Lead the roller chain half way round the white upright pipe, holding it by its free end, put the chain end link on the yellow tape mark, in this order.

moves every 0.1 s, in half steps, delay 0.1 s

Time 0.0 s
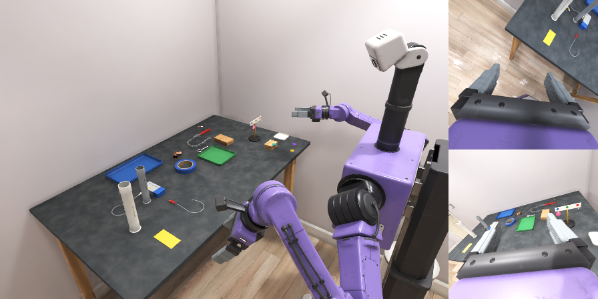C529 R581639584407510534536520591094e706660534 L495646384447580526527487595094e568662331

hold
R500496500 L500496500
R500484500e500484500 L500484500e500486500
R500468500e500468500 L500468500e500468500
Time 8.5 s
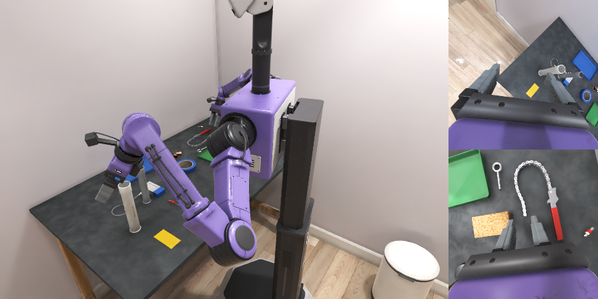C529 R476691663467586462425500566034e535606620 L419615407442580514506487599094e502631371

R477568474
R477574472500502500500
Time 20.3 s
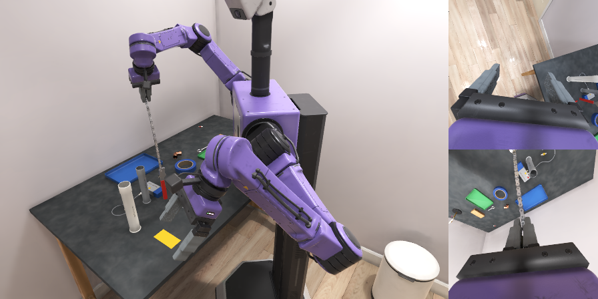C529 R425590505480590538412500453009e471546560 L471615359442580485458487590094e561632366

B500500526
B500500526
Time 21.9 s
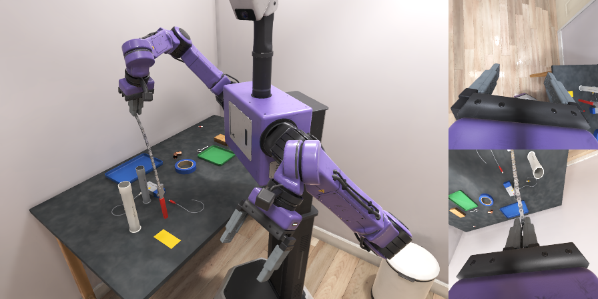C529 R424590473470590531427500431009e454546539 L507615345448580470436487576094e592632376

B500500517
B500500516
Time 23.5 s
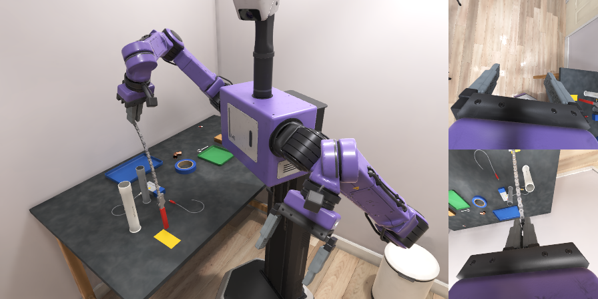C529 R427590459467590527436500423009e448546528 L524615342452580464427487567094e605632383

hold
hold
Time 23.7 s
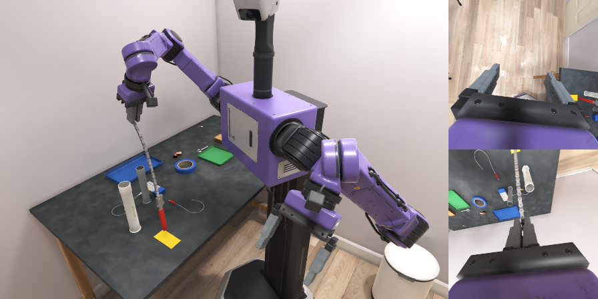C529 R427590459467590527436500423009e448546528 L525615342453580464427487567094e605632383

hold
hold
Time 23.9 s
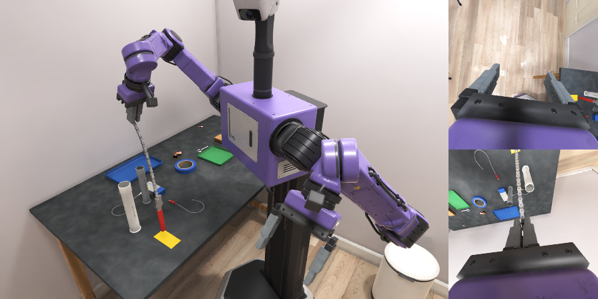C529 R427590459467590527436500423009e448546527 L525615342453580464427487567094e605632383

hold
hold
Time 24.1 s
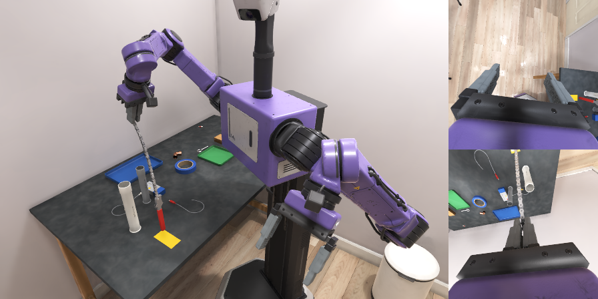C529 R427590459467590527436500423009e448546528 L525615342453580464427487567094e605632383

hold
R503498489
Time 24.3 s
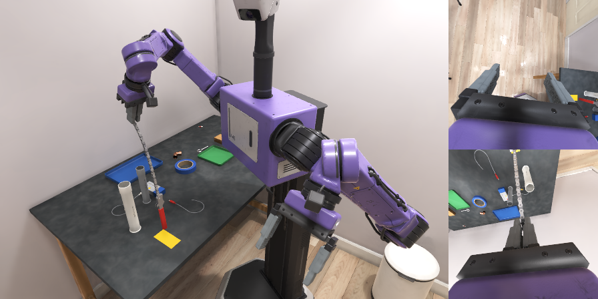C529 R427590459467590527436500423009e448546528 L525615342453580464427487567094e605632383

R505498475
R508498458
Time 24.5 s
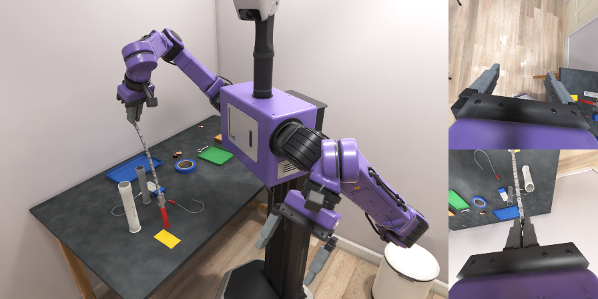C529 R427590459467590527436500423009e448546527 L525615342453580464427487567094e605632383

R510496443
R512496429498498501500
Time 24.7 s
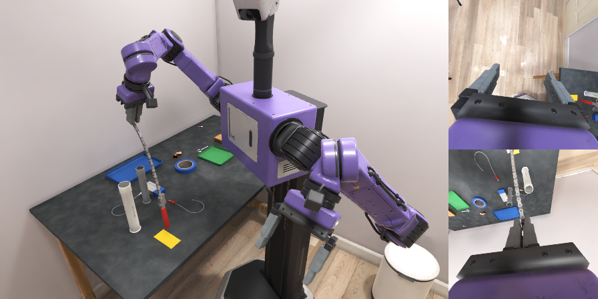C529 R427590456468590528436501423009e449546524 L524615342453580464427487567094e605632383

R514498423
R512498425498496499500
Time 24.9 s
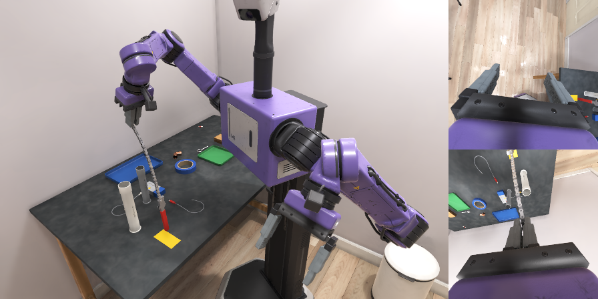C529 R428589450467590528436501423009e450546519 L524615342453580464427487567094e605632383

R511498434
R509498449
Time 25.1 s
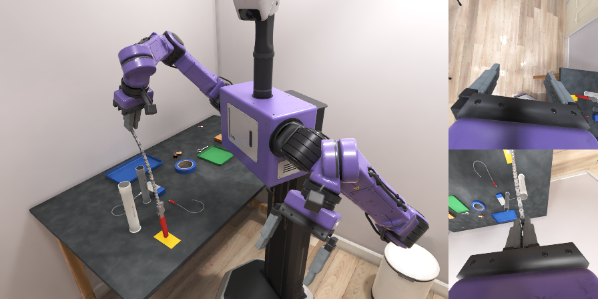C529 R429589445467590527437500423009e452547512 L525615342453580464427487567094e605632383

R506498465
R504498480
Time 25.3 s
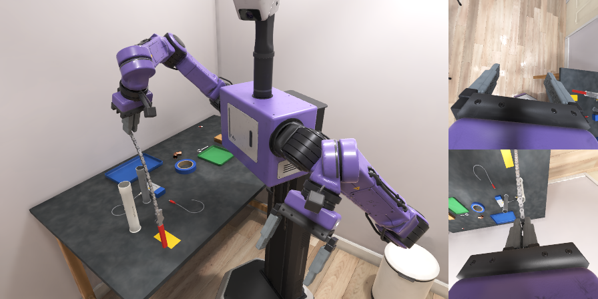C529 R430589439467591527437501422009e453548507 L525615342453580464427487567094e605632383

hold
hold
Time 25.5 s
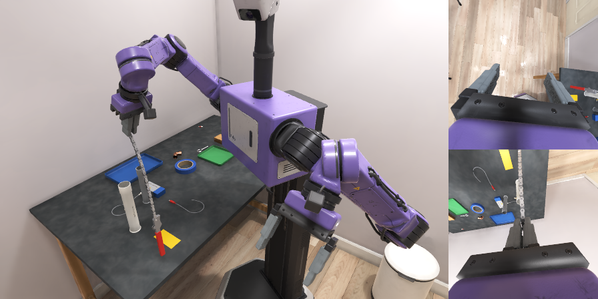C529 R430589436467591527438500422009e454548505 L525615342453580464427487567094e605632383

hold
hold
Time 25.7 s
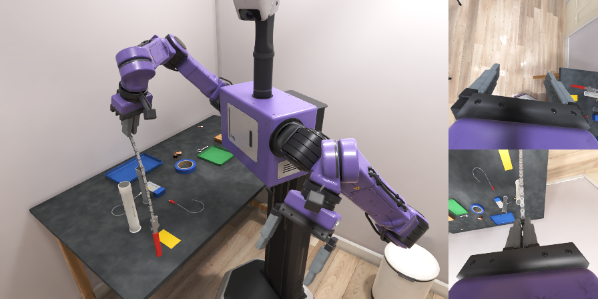C529 R430589436467591526438500422009e454548505 L525615342453580464427487567094e605632383

hold
hold
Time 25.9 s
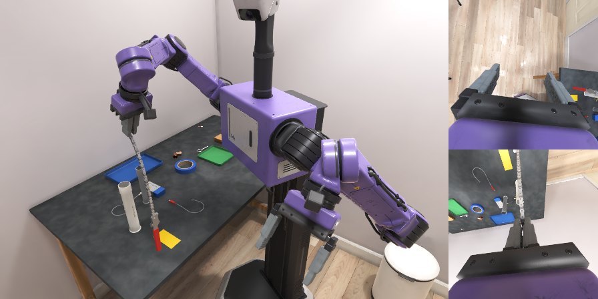C529 R430589436467591526438500422009e454548505 L525615342453580464427487567094e605632383

hold
hold
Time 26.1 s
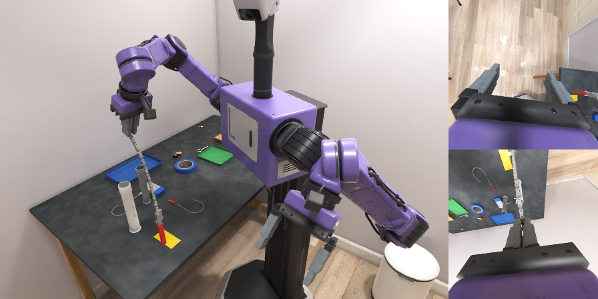C529 R430589436467591526438500422009e454548505 L525615342453580464427487567094e605632383

hold
R500510500
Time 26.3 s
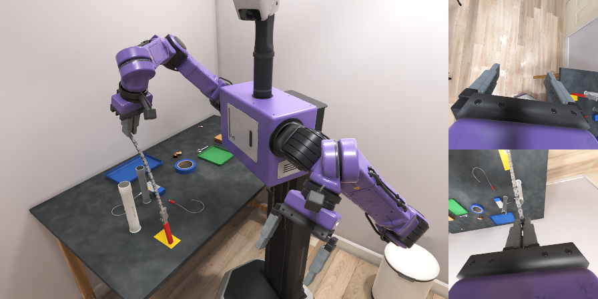C529 R430589436467591526438500422009e454548505 L525615342453580464427487567094e605632383

R500524500
R501542502
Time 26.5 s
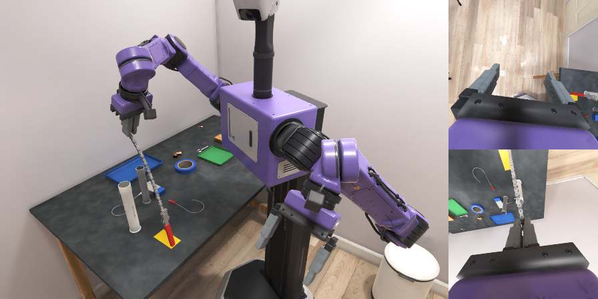C529 R430590436467591526438500422009e454548505 L525615342453580464427487567094e605632383

R501554502
R497562503500500500500
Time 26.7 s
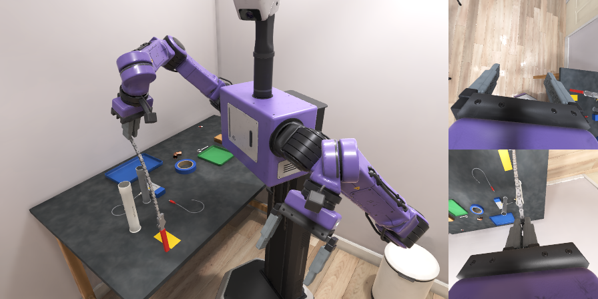C529 R430593436467591526438500422009e453549505 L525615342452580464427487567094e605632383

R493564504
R479560513498504501500
